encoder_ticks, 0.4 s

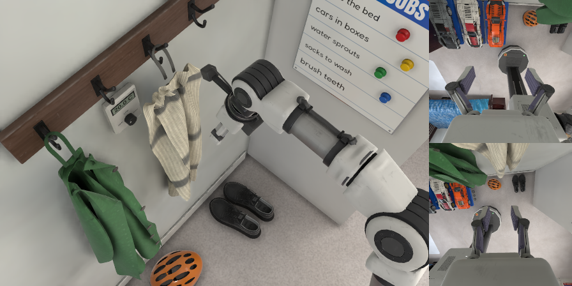R joints 165 17 75 -13 -74 -2, 563 -387 1326, 26 4 -97, -5 -100 -5, 42. L joints 157 0 79 0 -78 0, 564 247 1251, 0 0 -100, 0 -100 0, 96. Torso joints 663. Camera 300 -47 2113, 29 -34 -89, -75 -66 1
3929,2247,2905,1894,1202,2028,42,3830,2048,2944,2047,1163,2048,96,663

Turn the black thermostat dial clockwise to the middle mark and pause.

3940,2187,3097,1951,1572,2079,42,3830,2048,2944,2048,1163,2048,96,663
